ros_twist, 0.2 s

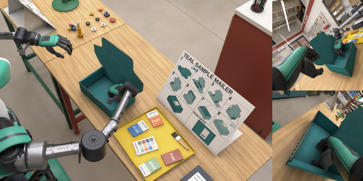R 597 -90 838, -1 0 -100, -2 100 0, 46, tips 15 16 125, 21 77 125, 4 77 125, -12 78 121, -27 80 109. L 490 173 1036, 44 -35 -82, -64 52 -57, 37, tips 15 -21 124, 21 -73 125, 4 -73 125, -12 -73 121, -27 -75 109. Base. Camera 152 -844 2048, 37 49 -79, 80 -60 0

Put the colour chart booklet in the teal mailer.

right_twist: {linear: {x: 0.000, y: 0.006, z: 0.050}, angular: {x: 0.02, y: 0.02, z: 0.08}}
right_gripper: {position: 0.047}
right_thumb: {thumb_x: 0.000, thumb_y: 0.000, thumb_z: 0.000}
right_index: {index_x: 0.000, index_y: 0.000, index_z: 0.000}
right_middle: {middle_x: 0.000, middle_y: 0.000, middle_z: 0.000}
right_ring: {ring_x: 0.000, ring_y: 0.000, ring_z: 0.000}
right_little: {little_x: 0.000, little_y: 0.000, little_z: 0.000}
left_twist: {linear: {x: 0.000, y: 0.000, z: 0.000}, angular: {x: 0.00, y: 0.00, z: 0.00}}
left_gripper: {position: 0.037}
left_thumb: {thumb_x: 0.000, thumb_y: 0.000, thumb_z: 0.000}
left_index: {index_x: 0.000, index_y: 0.000, index_z: 0.000}
left_middle: {middle_x: 0.000, middle_y: 0.000, middle_z: 0.000}
left_ring: {ring_x: 0.000, ring_y: 0.000, ring_z: 0.000}
left_little: {little_x: 0.000, little_y: 0.000, little_z: 0.000}
cmd_vel: {linear: {x: 0.000, y: 0.000}, angular: {z: 0.00}}
